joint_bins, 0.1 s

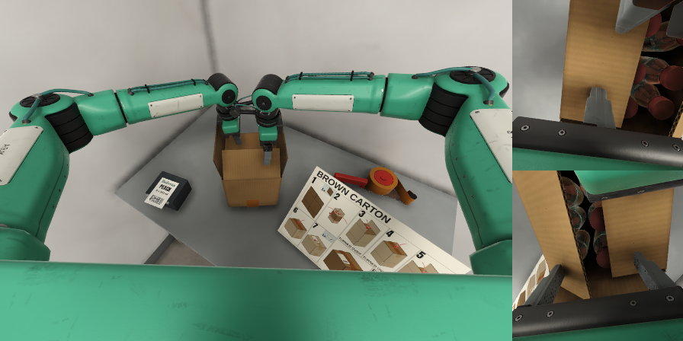R joints 86 17 -102 88 87 -77 -24, 591 -15 251, -1 1 -100, 100 9 -1, 100. L joints 77 26 -93 82 84 -73 -30, 648 81 223, 1 -15 -99, -100 -7 0, 0. Torso joints 778. Base. Head 2 55. Camera 127 3 797, 57 2 -82, 3 -100 0

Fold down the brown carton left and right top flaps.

126 127 126 125 126 131 127 232 130 128 124 128 130 131 128 1 130 128 128 128 128 128
